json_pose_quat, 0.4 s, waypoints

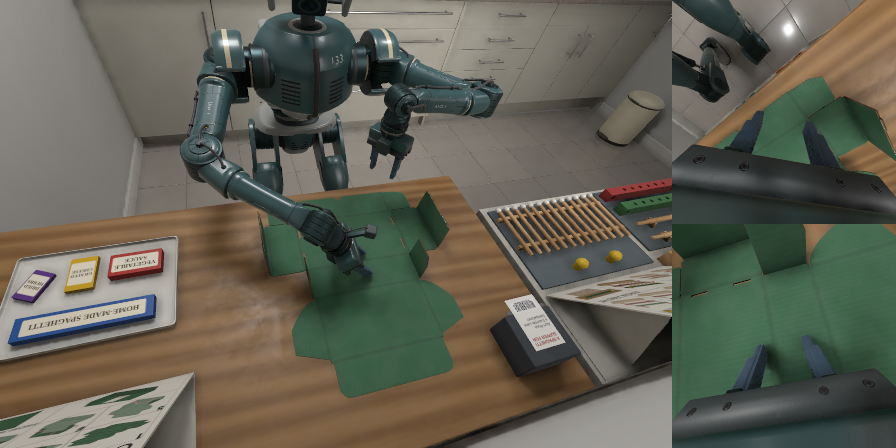R 566 37 18, 3 61 -79, 100 -4 1, 50. L 332 160 107, 3 0 -100, 79 62 3, 56. Base. Camera 957 -220 712, -59 25 -77, 27 96 10
{"right": {"position": [0.566, 0.037, 0.018], "rotation": [0.220, -0.682, -0.657, -0.234], "gripper": 0.050}, "left": {"position": [0.332, 0.160, 0.107], "rotation": [0.014, 0.437, 0.899, 0.009], "gripper": 0.056}, "base": [0.000, 0.000, 0.000]}

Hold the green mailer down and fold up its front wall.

{"right": {"position": [0.563, 0.037, 0.005], "rotation": [0.215, -0.682, -0.661, -0.227], "gripper": 0.051}, "left": {"position": [0.324, 0.176, 0.042], "rotation": [0.002, 0.254, 0.967, 0.002]}}
